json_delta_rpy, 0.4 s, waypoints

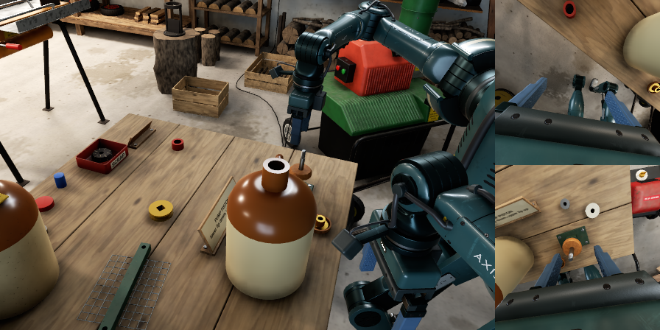R 387 -283 178, 0 -1 -100, -46 -89 0, 61. L 358 202 200, 0 0 -100, 0 -100 0, 110. Base. Camera 589 525 665, -8 -81 -58, -100 6 4

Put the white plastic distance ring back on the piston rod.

{"right": {"position": {"x": 22.7, "y": -78.0, "z": -27.9}, "rotation": {"roll": -0.1, "pitch": 0.1, "yaw": 6.8}, "grip": 0.54}, "left": {"position": {"x": 0.0, "y": -0.1, "z": 0.1}}}
